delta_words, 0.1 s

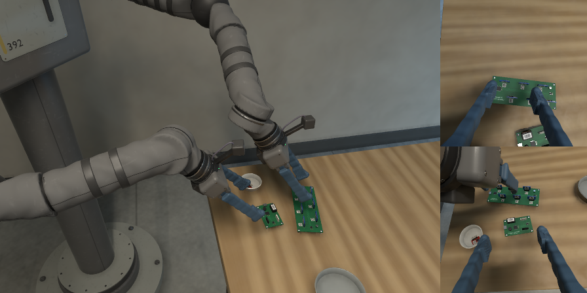R 69 602 550, 65 74 17, 25 1 -97, 84. L 206 613 607, 56 83 -5, -9 0 -100, 60. Camera 1435, 0 63 78, 100 0 0

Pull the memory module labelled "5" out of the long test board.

R right 0 L right 2 up 12 away 1 cw 11 tipleft 1 open 20
